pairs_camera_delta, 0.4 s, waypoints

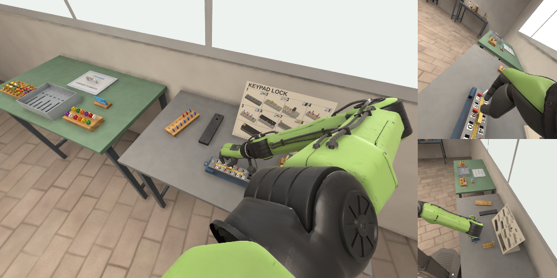R 77 106 773, -7 59 81, -86 -44 25, 3, tips 16 34 124, 16 60 125, 7 44 73, -10 41 66. Base. Head -46 52. Camera 780, 0 -62 -78

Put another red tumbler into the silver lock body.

position x=+4 y=+1 z=-4 rotation rx=-0.4 ry=-0.4 rz=+0.4 grip=-1 thumb thumb_x=+0 thumb_y=+0 thumb_z=+0 index index_x=+1 index_y=+0 index_z=+0 middle middle_x=+0 middle_y=-1 middle_z=+1 ring ring_x=+0 ring_y=+0 ring_z=+0 | base forward=+21 left=+0 turn_left=+1.9
